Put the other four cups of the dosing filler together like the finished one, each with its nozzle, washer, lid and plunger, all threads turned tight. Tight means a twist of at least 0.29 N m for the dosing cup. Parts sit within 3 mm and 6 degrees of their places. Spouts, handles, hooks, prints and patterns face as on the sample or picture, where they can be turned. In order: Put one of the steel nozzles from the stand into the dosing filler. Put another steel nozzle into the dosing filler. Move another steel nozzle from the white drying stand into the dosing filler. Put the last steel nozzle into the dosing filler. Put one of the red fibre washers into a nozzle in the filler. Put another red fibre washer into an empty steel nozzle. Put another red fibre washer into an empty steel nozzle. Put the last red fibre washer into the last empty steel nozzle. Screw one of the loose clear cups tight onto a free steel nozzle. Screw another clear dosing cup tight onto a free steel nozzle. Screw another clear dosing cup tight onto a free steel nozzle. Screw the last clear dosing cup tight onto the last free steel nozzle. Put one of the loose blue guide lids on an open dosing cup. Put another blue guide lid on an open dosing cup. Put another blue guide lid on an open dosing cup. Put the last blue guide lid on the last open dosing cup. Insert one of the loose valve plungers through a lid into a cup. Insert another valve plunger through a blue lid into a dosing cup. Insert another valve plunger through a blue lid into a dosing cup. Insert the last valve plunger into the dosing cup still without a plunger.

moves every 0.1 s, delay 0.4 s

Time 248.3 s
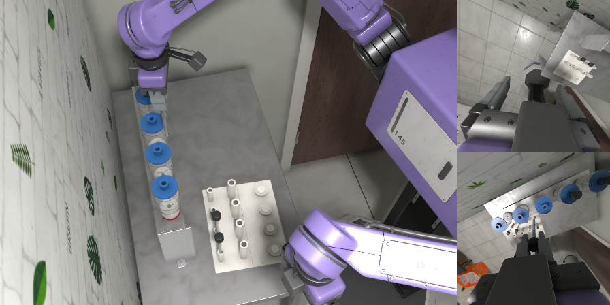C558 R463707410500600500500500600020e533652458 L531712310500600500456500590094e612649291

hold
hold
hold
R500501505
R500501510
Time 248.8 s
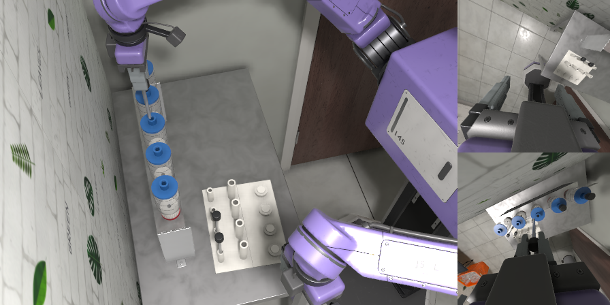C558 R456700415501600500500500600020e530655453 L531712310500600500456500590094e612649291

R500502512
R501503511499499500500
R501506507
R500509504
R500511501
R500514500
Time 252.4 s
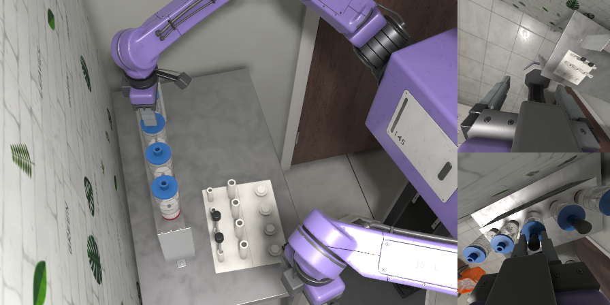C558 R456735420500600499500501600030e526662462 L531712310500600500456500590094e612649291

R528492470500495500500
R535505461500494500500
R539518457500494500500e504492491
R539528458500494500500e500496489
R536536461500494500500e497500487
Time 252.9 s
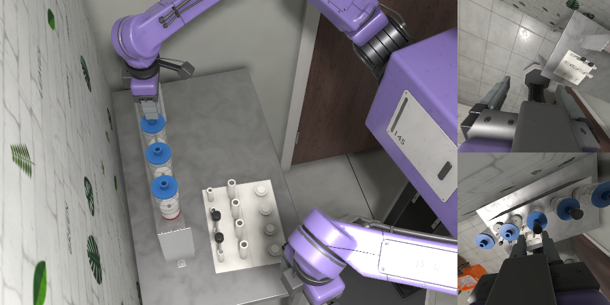C558 R459725416500600499498501600034e528659462 L531712310500600500456500590094e612649291

R533541464500494500500e494502484
R531545466500494500500e492505481
R530548468500494500500e490508479
R528551471500493500500
R526552473500493500500
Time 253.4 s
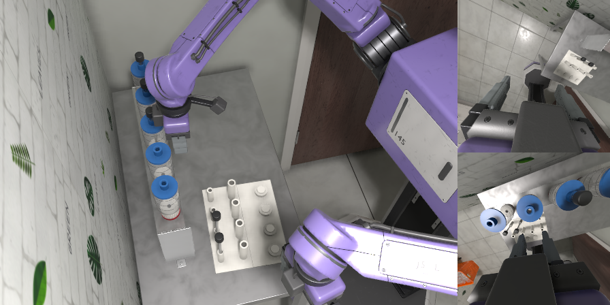C558 R475735398500600500489500599034e530655457 L531712310500600500456500590094e612649291

R523552475499494500500
R521550477499494500500
R516540483
R511529489500497500500e492513486
R506516494e495509494
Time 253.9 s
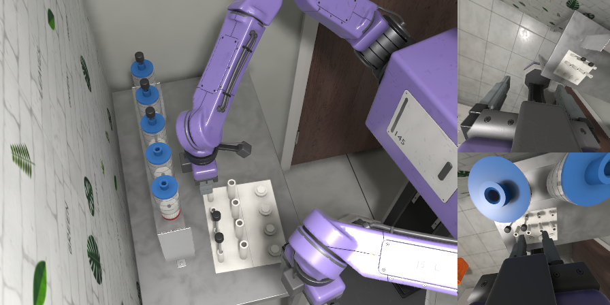C558 R487756385500600501479499598034e526659447 L531712310500600500456500590094e612649291

Re497505499
hold
hold
hold
R499507500500499500500
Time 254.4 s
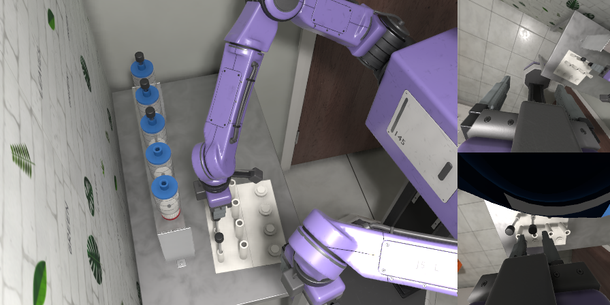C558 R493771379500600501474499597034e522664438 L531712310500600500456500590094e612649291

R499515499
R499524499
R499527499
R499528499
R500526500
R500519501
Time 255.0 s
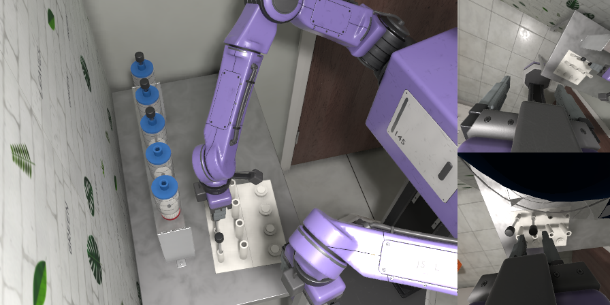C558 R492773378500600500474500596034e521666438 L531712310500600500456500590094e612649291

R500511501
hold
hold
hold
R500500500500500500483
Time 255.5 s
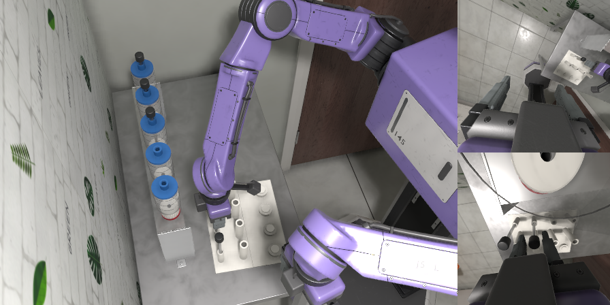C558 R492783378500600500473500596034e519672433 L531712310500600500456500590094e612649291

hold
hold
hold
hold
hold
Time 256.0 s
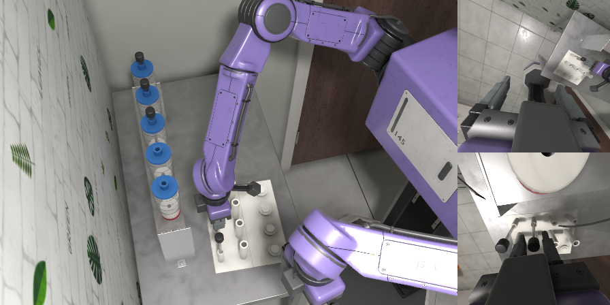C558 R492785378500600500473500596021e519672433 L531712310500600500456500590094e612649291

R500494500
R500486500
R500470499e506485511
R500456500e509479515
R498445501e512475519
R495440503e513475521
R490438505e513478521
R485438508e513481521
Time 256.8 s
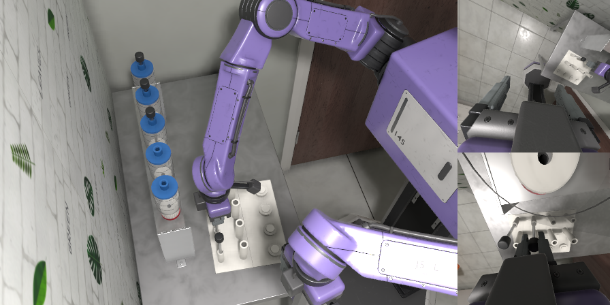C558 R492781378500600500473500596020e520670434 L531712310500600500456500590094e612649291

R482438509e512483519
R480439510e511486516
R479439511e510488513
R478441512
R476442513
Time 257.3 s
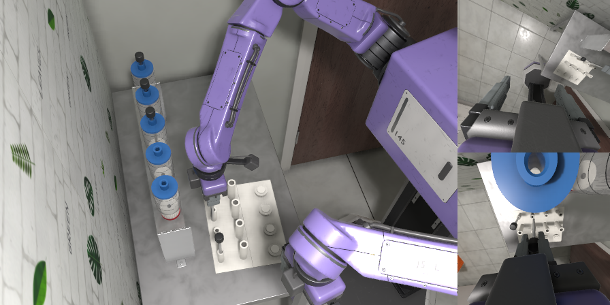C558 R490758379500600500473500596020e525659443 L531712310500600500456500590094e612649291

R474443513
R472444514
R470445515500500500500e500500496
R468448517
R467454517
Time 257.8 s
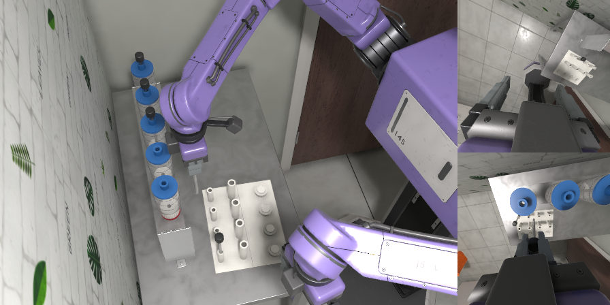C558 R480729385500600500473500596020e530654449 L531712310500600500456500590094e612649291

R472466515500500500500
R479478511
R488489506
hold
hold
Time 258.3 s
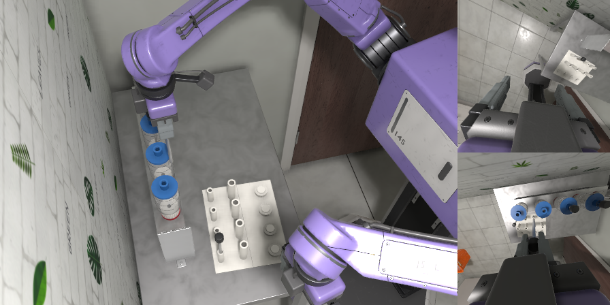C558 R467706392500600500473500596020e530654447 L531712310500600500456500590094e612649291

hold
R499501505
R498502509
R497503512500501500500
R498504510
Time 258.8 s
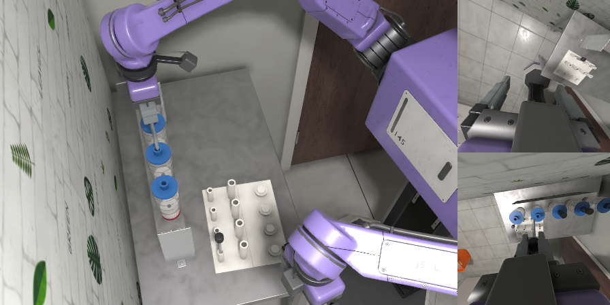C558 R461700395500600500473500596020e529655444 L531712310500600500456500590094e612649291

R499505507
R500508504
R500511501
R500514500
R500516500
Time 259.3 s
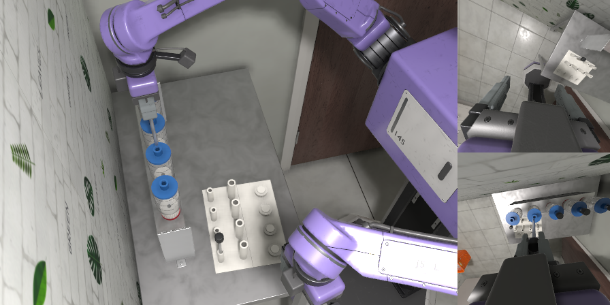C558 R460701398500600500474500597020e529655446 L531712310500600500456500590094e612649291

R500516500
R500511500
hold
hold
hold
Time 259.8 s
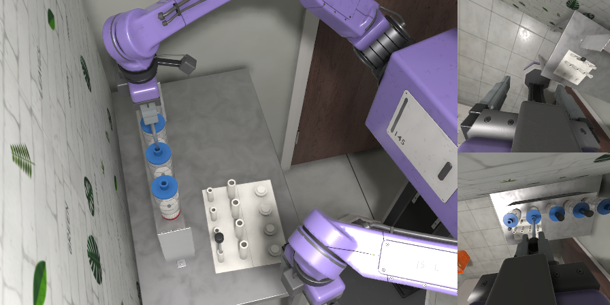C558 R460706399500600500474500597020e528656448 L531712310500600500456500590094e612649291

hold
R498501500
R498495500
R499494500
R500495500
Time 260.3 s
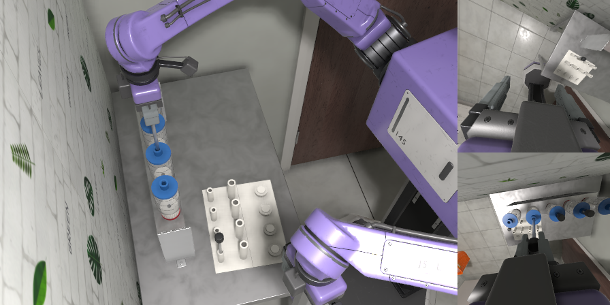C558 R461707399499600500474500597020e528656448 L531712310500600500456500590094e612649291

R501500500
R501504500e497503504
R500508500
R499509500
R499507500
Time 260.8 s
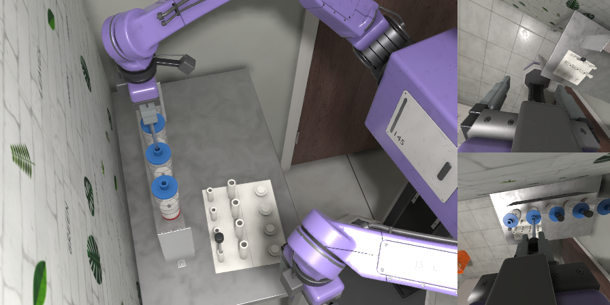C558 R460706399500600500474500597020e528656448 L530712310500600500456500590094e612649291

hold
hold
hold
R501509500
R501520500
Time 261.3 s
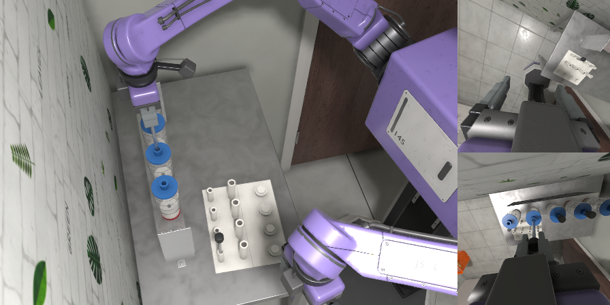C558 R460709399500600500474500597020e527657449 L531712310500600500456500590094e612649291

R501537501
R501547501
R500551501
R500547500e492513506
R500538500
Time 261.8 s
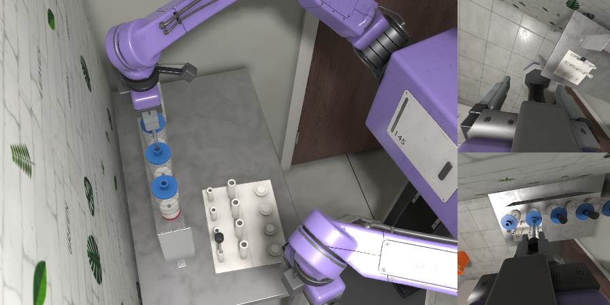C558 R460713399500600500474500597020e527657449 L531712310500600500456500590094e612649291

R501528500
R501517500
R501509500500500501510
hold
R500501500
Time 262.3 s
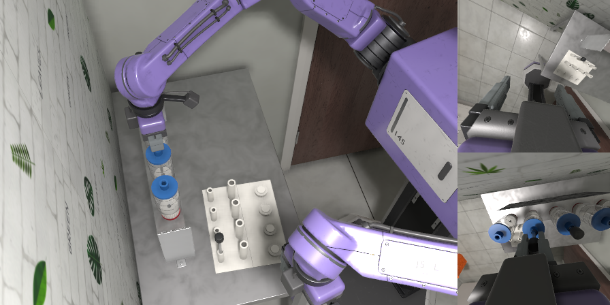C558 R460731399500600500474500597020e524662452 L531712310500600500456500590094e612649291

hold
hold
hold
hold
R500499500
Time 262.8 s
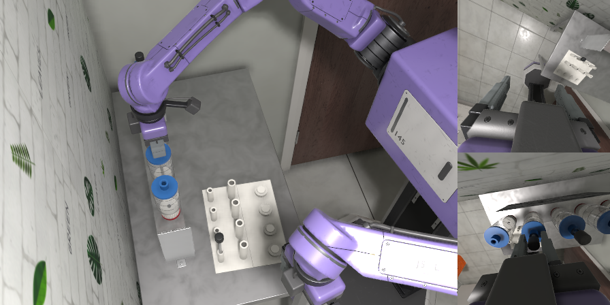C558 R461736399499600500474500597030e523663452 L531712310500600500456500590094e612649291

R500493500
R500485500
R501475499
R503469497499499500500
R512473489500498500500
R522482479500496500504e507490496
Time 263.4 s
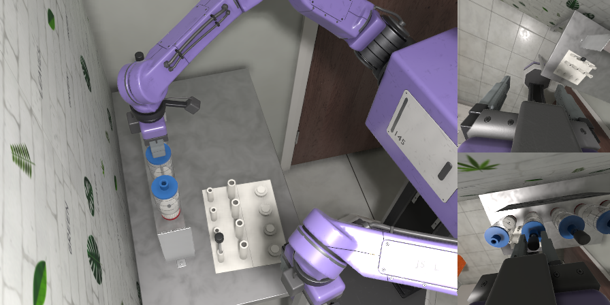C558 R460735399499600500474500597030e523663452 L531712310500600500456500590094e612649291

R534499467500495500500e506491493
R540515460500493500500e504494490
R541530459500493499500e501498485
R539540462500493499500e497502482
R535548466500493499500e494507480
